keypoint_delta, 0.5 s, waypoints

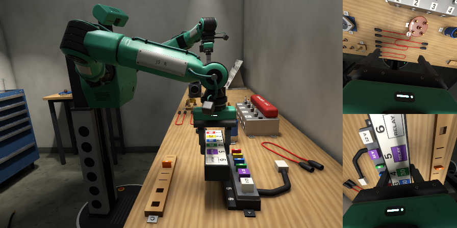R 104 270 594, 0 100 -1, -99 0 15, 57. L 193 80 1223, 0 100 0, -15 0 -99, 110. Base. Camera 377, -2 26 97, 100 7 0

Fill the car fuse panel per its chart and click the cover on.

R539500495496500501508500499 L500500501 B500500500
